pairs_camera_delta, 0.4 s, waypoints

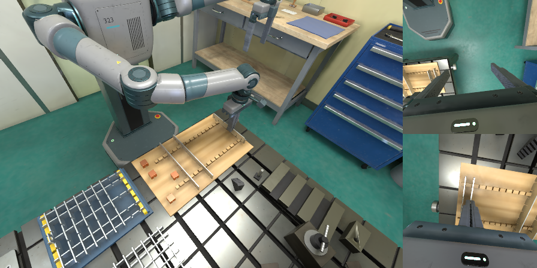R 132 -27 803, -7 64 77, -74 48 -47, 3. L 249 -419 836, -8 63 77, 72 -50 48, 128. Base. Camera 662, 8 -63 -77

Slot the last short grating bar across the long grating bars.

R: position x=-29 y=-7 z=-50 rotation rx=+0.0 ry=-0.1 rz=+0.0 grip=-3 | L: position x=+0 y=+0 z=+0
